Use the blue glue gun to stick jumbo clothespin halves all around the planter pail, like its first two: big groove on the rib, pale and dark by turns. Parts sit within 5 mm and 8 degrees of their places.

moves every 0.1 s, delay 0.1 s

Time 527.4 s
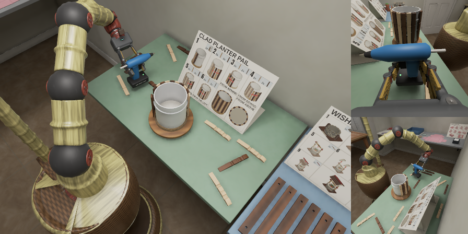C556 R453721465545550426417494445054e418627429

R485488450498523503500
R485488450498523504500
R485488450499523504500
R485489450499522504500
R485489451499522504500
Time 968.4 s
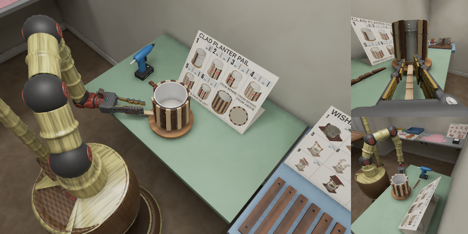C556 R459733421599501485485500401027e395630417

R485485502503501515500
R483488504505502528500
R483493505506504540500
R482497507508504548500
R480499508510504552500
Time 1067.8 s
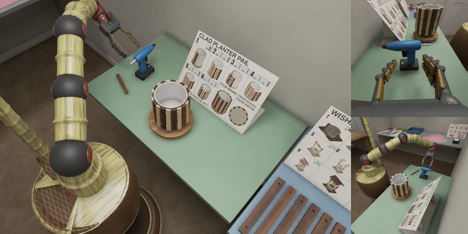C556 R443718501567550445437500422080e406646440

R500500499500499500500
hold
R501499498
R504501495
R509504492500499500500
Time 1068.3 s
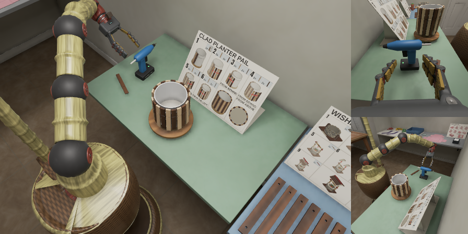C556 R443719501568550446438500422080e406646440

R515509487
R521512483501499500500
R524515481500499500500
R523514481500499500500
R521513483
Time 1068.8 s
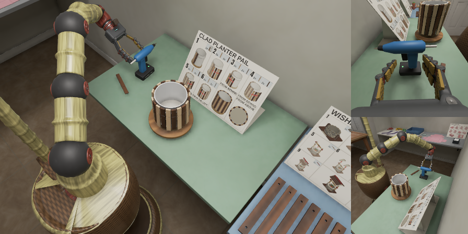C556 R452725495569550447439500421080e410640438

R517511486
R511506490
R506503493
hold
hold
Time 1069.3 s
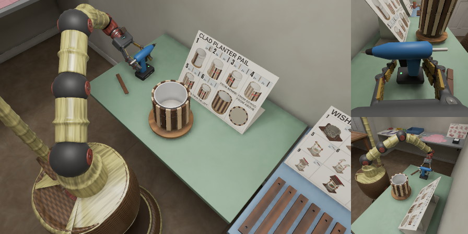C556 R460730489569549448440500420080e414638437

R500498499500500501482
hold
hold
hold
hold
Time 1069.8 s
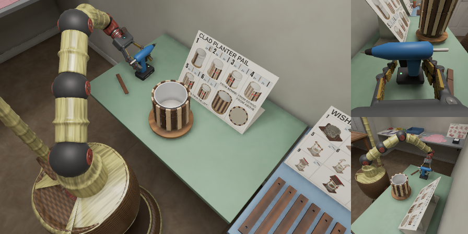C556 R460731489569550447440499420074e414638436

hold
R500498498501500500491
hold
hold
hold
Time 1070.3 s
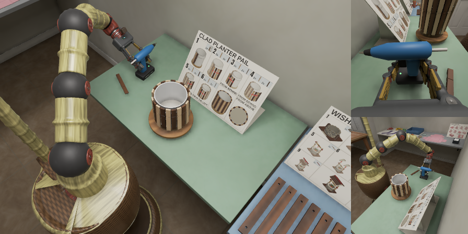C556 R460731489569550448440500420053e414637436

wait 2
R500494499
R500489497
R498483491500502500500
R496480481499504500500
R493482468498507501500
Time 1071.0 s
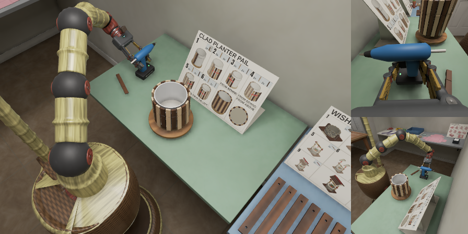C556 R459728488568550447439500421053e414635435

R490485457498511501500
R488488450498513502500
R488489448498514502500
R488489447498514502500
R488489447498514503500
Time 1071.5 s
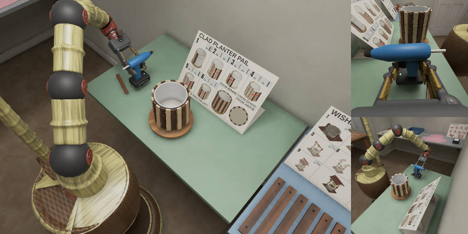C556 R454721466556550434426496433053e416623427

R487490447498514503500
R487490447498514503500
R487490447497514503500
R488489447498514503500
R488490447498515503500
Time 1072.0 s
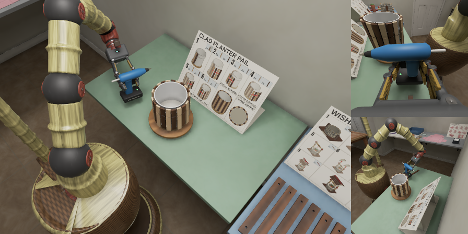C556 R448717439537550422413490452053e420610416

R487490448498514503500
R488490450498514503500
R488491453499513503500
R491493464499510502500
R494494476499506502500
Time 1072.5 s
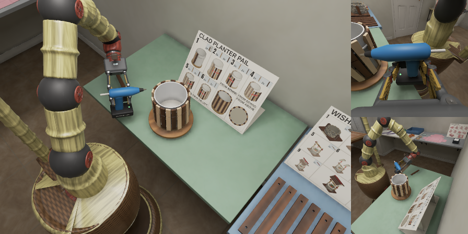C556 R442713413514550414405484475053e424599403

R497496489499503501500
hold
hold
hold
R504498498
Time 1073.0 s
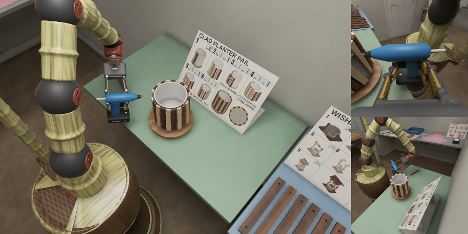C556 R440712407509549413404483480053e425597400

R508499498
R513500498
R515500499
R513499499
R510499499
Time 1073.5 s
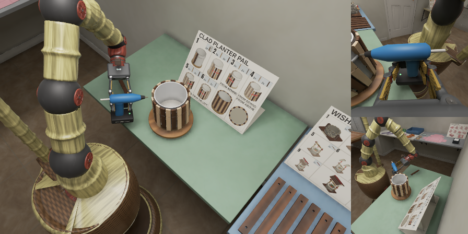C556 R445713407509549413403483480053e428598400

hold
hold
hold
R500498499500500500495
hold
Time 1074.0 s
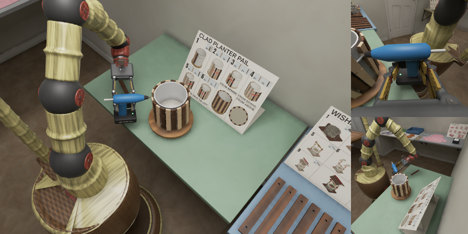C556 R447713407509549413404483480053e429598401

hold
hold
hold
hold
hold
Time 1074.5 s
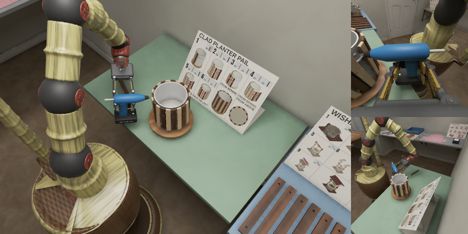C556 R447713407509549413404483480049e429598401

hold
R500500498
R500503498
R500506499
R500508499
R500509499
R500509499
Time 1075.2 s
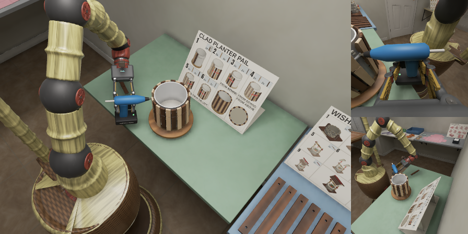C556 R447716407509549413403483480049e429600403

R500508499
R500507498
R500506498501500500504
hold
hold
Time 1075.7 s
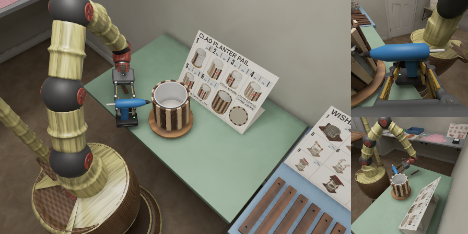C556 R447721407509549413403483480049e430603405

hold
hold
hold
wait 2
R496495498
R492492498
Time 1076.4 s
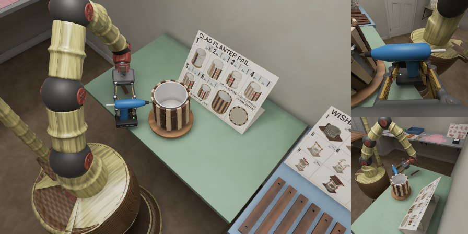C556 R447722407509549413403483480053e430603405

R489489504500498500500
R490489514500496499500
R497493532501492498500
R505499547501488497500
R511503558501486497500
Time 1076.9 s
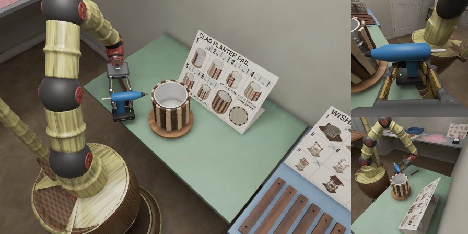C556 R444718416517550415405485472054e425602406

R513505562501485496500
R515506563502484496500
R515505562502483496500
R515505562503483497500
R514505563503483497500
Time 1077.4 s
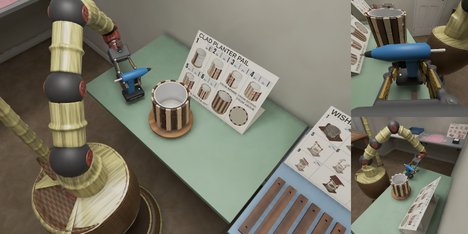C556 R450721446540549423414491449054e420616421

R515505564503483497500
R514505563503483497500
R513506557503485497500
R511508548503487497500
R508511531503491498500
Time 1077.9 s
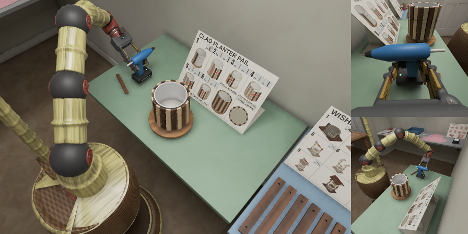C556 R458726481563550441432498426054e415631433

R505512515502494499500
R502510504
R501507500501498500526
hold
R501502499
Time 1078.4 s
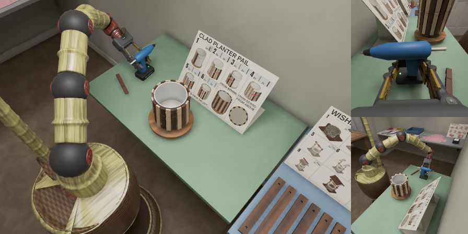C556 R459731488568550446438500422054e414639436

hold
hold
hold
hold
hold
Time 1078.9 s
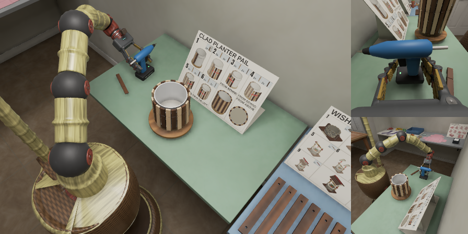C556 R459732488568550446438500421071e414639436

hold
hold
R497496501
R492493505
R485488510
R479484514
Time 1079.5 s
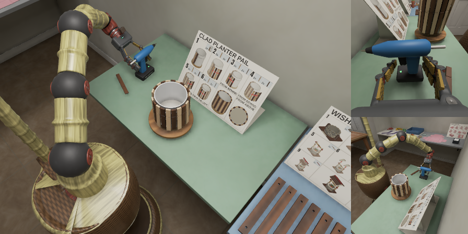C556 R457730490568550447438500421080e413639437

R474481519
R470480519502502502460
R468485511507505508460
R469492499513509515460
R472502485521512522500
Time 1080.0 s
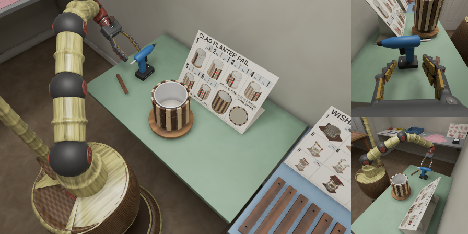C556 R442723498562558447435500424079e408642438

R474509476527515527460
R475512473530517527500
R475513474531517525500
R477515476529516522500
R481519480525513518500
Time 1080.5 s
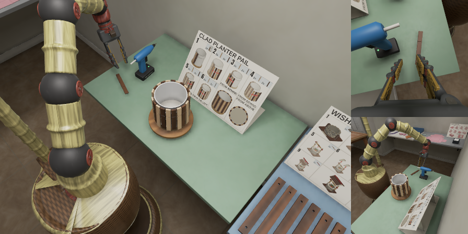C556 R429729487518595476417502444038e415611417

R487521485518509513500
R494518491510505507500
R499512496
hold
hold
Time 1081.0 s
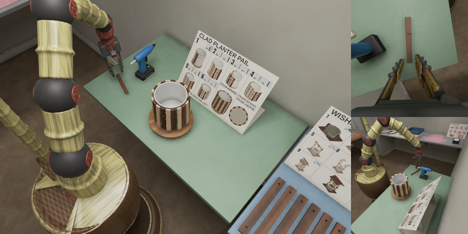C556 R424738483502600496411500454036e419601405

hold
R500498498
R500500499500500500496
R501504499
R501508499
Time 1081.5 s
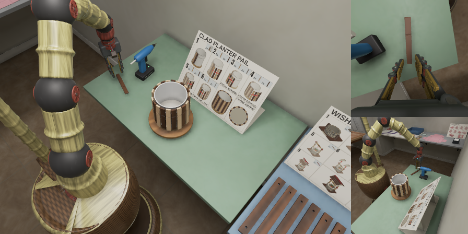C556 R424739483502600496411500454036e419601405

R501511499
R501511499
R500508498
R500505498
hold
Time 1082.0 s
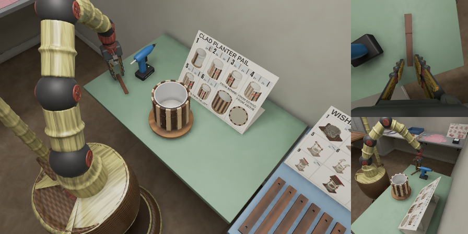C556 R425744483502600496411500454032e420604408

hold
R500498499501500500484
hold
R500498498
hold
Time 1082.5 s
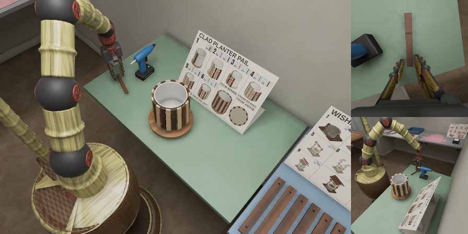C556 R425745483502600496411500454031e420604408

hold
hold
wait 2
R500492498499500500500
R502486495498498499500
R507481486494494496500
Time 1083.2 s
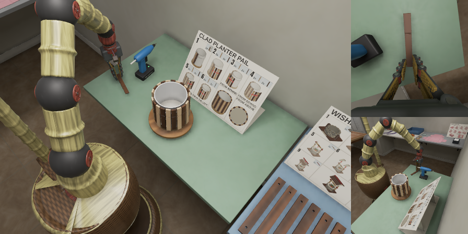C556 R425744482502600496411500454018e420604407

R513481474487488492500
R519485461481482487500
R524491451477477482500
R527495445476475478500
R528495446478474475500
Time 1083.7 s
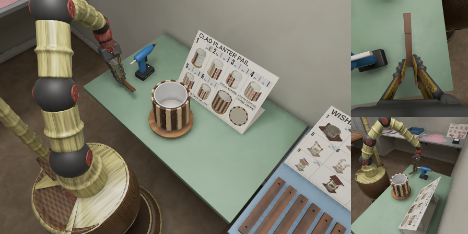C556 R432737467523594475425500434018e417602406

R529495445480474472500
R528494446483474470500
R528494446485474469500
R528494447488474468500
R527495448491474467500
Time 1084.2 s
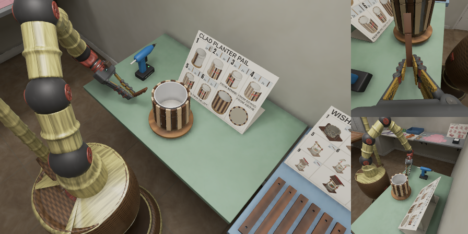C556 R447735439575559471463501407018e404605406

R527495450494474467500
R527495456497477471500
R527496464500481477500
R523497478501488485500
R517499488500494492500
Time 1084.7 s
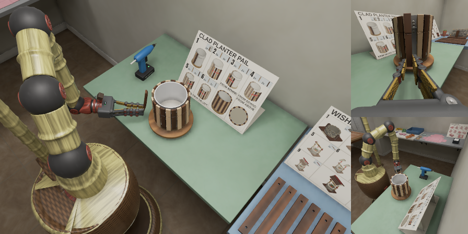C556 R461733416599510505505500400018e393622413

hold
R502499497
hold
hold
R503499498
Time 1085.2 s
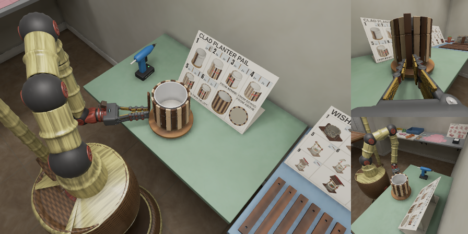C556 R466733413599503510510500401018e394627416

R505500497
R506500496500499501500
R505500496
R504499497
R503499498
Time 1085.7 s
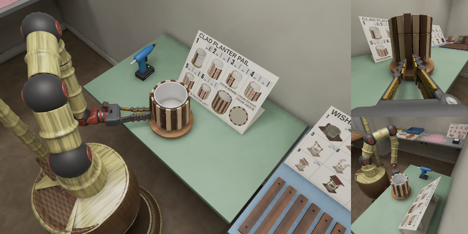C556 R468734413599504511511500401018e396628417

R502499499
hold
R500499499501500500500
hold
R500498499
Re500502504
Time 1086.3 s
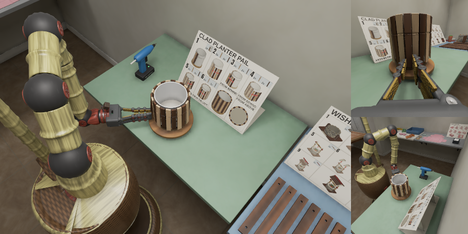C556 R469734412599504511511500401018e397628417

R501498499
hold
R502499499
R502499499
hold
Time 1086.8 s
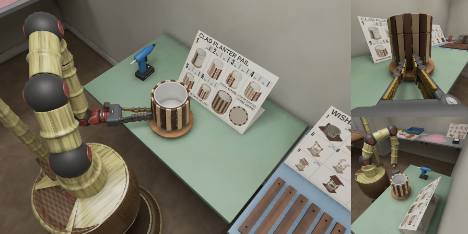C556 R469734413599504511511500401018e397628418

R501498499
R502498499
hold
hold
R501499498
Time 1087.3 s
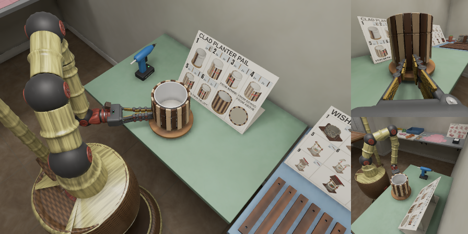C556 R470734413599504511511500401018e398628418

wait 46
R500498499500500500509
hold
hold
hold
hold
